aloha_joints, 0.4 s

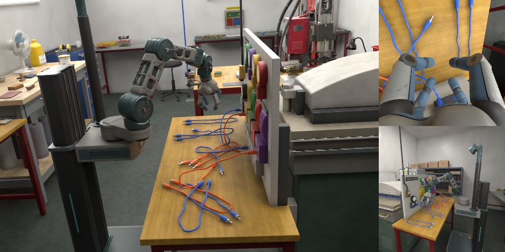R joints 38 -85 28 90 -10 45 19, 497 295 956, 10 30 -95, 79 55 26, 50, tips 0 -34 158, 34 0 157, 0 35 157, -34 0 158. Torso joints 580. Base. Camera 522 -1462 1522, -8 93 -36, 100 6 -7
[0.666, -1.489, 0.491, 1.565, -0.178, 0.782, 0.338, 0.31, 0.000, -0.034, 0.158, 0.034, 0.000, 0.157, 0.000, 0.035, 0.157, -0.034, 0.000, 0.158, 0.580, 0.000, 0.000, 0.000]

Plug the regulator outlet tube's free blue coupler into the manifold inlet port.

[0.660, -1.307, 0.644, 1.427, -0.661, 0.843, 0.108, 0.31, 0.000, -0.034, 0.158, 0.034, 0.000, 0.157, 0.000, 0.035, 0.157, -0.034, 0.000, 0.158, 0.579, 0.000, 0.000, 0.000]
